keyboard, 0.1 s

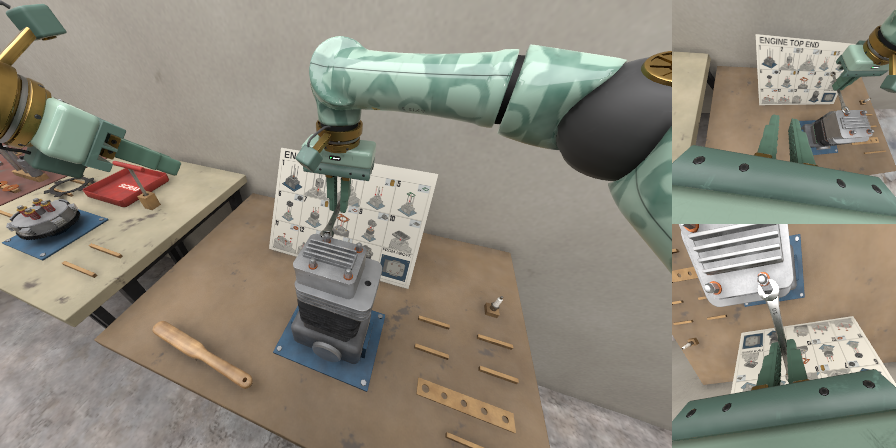R 5 284 379, 0 100 2, -96 0 27, 10. L -235 165 312, 40 70 58, 82 0 -57, 15. Base. Head 0 41. Camera 568, 0 66 75, 100 0 0

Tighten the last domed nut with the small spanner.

R> d4 s1 e3 x10
